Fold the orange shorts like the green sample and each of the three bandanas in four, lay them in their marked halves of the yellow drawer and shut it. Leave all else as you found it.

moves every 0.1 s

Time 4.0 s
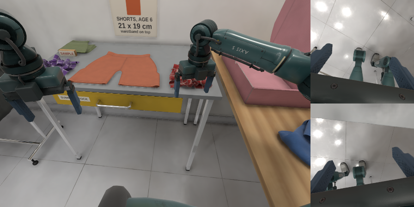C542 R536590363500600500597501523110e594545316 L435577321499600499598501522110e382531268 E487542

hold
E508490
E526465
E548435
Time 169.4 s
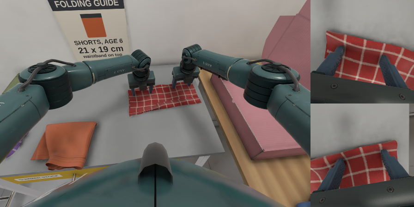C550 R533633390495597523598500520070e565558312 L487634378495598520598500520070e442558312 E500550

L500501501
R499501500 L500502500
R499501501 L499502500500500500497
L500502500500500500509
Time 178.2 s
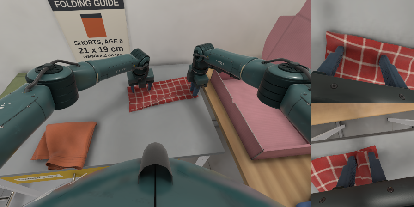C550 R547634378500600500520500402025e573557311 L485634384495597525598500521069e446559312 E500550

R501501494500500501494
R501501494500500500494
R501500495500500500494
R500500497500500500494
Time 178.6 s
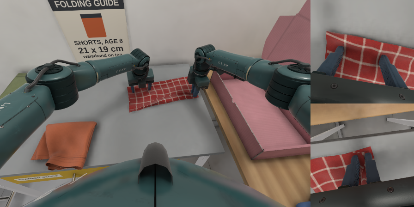C550 R548634376500600501520501402013e577557310 L485634384495597525598500521069e446559312 E500550

R500500499499500500495
R500500500499500500497
R500500500500500500497
hold
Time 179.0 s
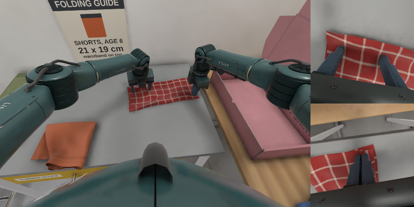C550 R548633376500600500520500402002e577557310 L485634384495597525598500521069e446559312 E500550

hold
hold
R500501500500500500497
R501500500
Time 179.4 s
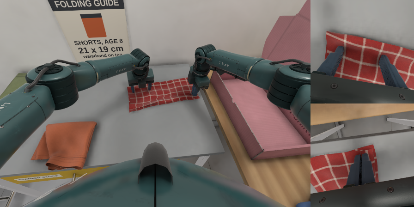C550 R548633376500600501520501402002e578557310 L485634384495597525598500521069e446559312 E500550

R501497499
R501493499501500500504
R501488499502500501500
R502485499502500501500
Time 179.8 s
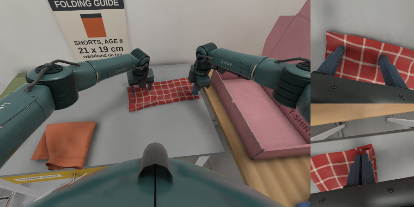C550 R548631375499600502520502402002e581555309 L485634384495597525598500521069e446559312 E500550

R501484499502500501500
R501484500502500500500
R501485500502500500500
R500485501503500501500
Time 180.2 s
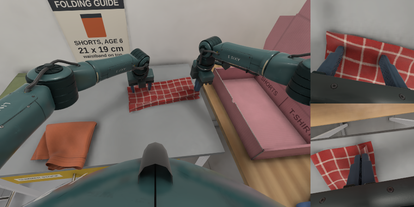C550 R549624375499600505520505402002e586552308 L485634384495597525598500521069e446559312 E500550

R500485501504500501500
R500485503504500501500
R499486505504500501500
R499486507504500501500
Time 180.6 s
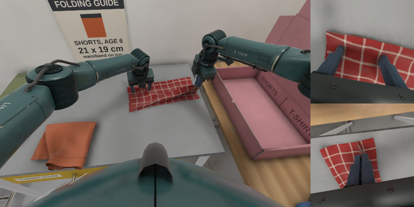C550 R549617376497599511520511403002e589549307 L485634384495597525598500521069e446559312 E500550

R499486508505500501500
R499486510505500501500
R499487512504500501500
R498488513504500501500
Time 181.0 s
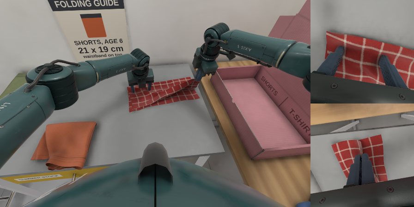C550 R548611380496598518520518404002e590546308 L485634384495597525598500521069e446559312 E500550

R498489513504500501500
R499491511504500500500
R499493509503500500500
R500496506502500500500
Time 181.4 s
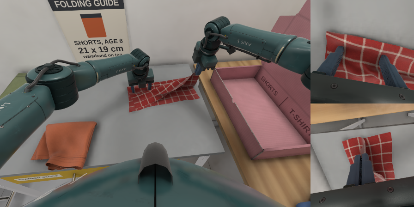C550 R548607385495597523519523405002e589545308 L485634384495597525598500521069e446559312 E500550

R500498503
hold
hold
hold
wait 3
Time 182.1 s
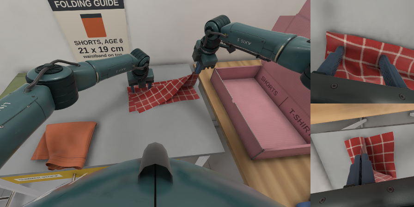C550 R548607385495597523519524405002e588545308 L485634384495597525598500521069e446559312 E500550

L500495500501500499494
L500487499
L500481497500499499494
L502480495499497499494
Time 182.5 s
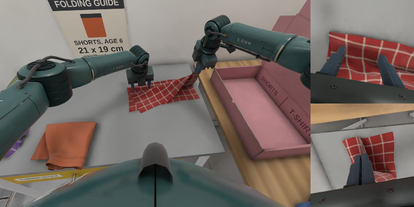C550 R548607385495597523519524405002e588545308 L485630383495597525598499521063e442556313 E500550

L502485493498492498500
L502489491498487497494
L501492488498484496500
L502493487497484496494
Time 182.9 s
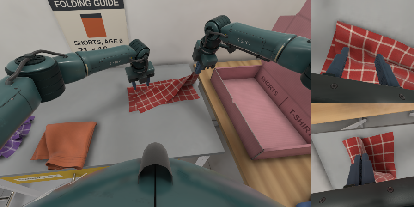C550 R548607385495597523519524405002e588545308 L486625380495597523594497534051e439553313 E500550

L502494485497485496500
L502495484497485496494
L502496483497484496500
L502497483497484496494
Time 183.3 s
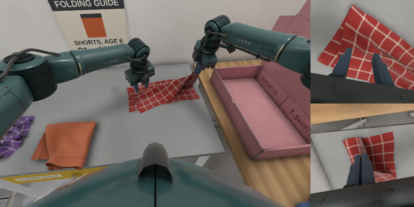C550 R548607385495597523519524405002e588545308 L487622374496598518583493555039e434553313 E500550

L502497483497485496500
L501498484497485496494
L502499485497485496500
L502499485497484497497
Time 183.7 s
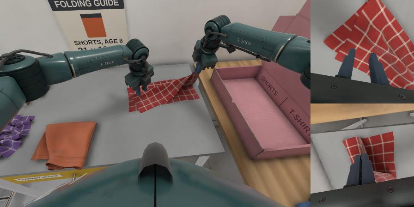C550 R548607385495597523519524405002e588545308 L487621366499599513566491575027e430553312 E500550

L502500486498484497500
L501500487498484498500
L501501488498484498500
L501501489498484499500
